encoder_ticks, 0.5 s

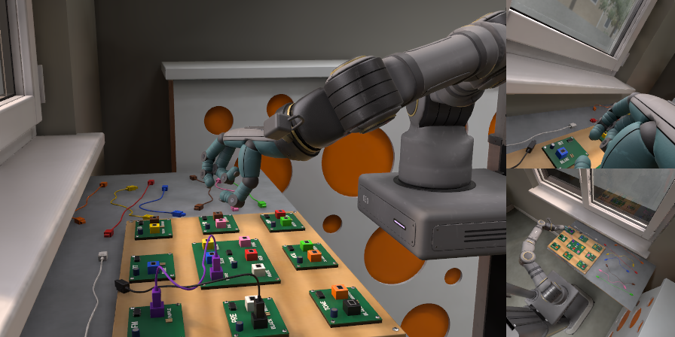R joints -84 67 -63 63 -5 71 116, 510 318 955, 47 -10 -88, 41 -85 32, 12, tips 14 22 90, 14 56 91, 6 37 62. Torso joints 509. Base. Camera 577 965 1133, -17 -96 -22, -98 17 -1
1093,2806,1329,2761,1994,2855,3367,12,14,22,90,14,56,91,6,37,62,509,0,0,2048

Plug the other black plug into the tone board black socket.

1140,2799,1361,2762,1905,2750,3113,12,14,22,90,14,56,91,5,37,62,509,0,0,2048
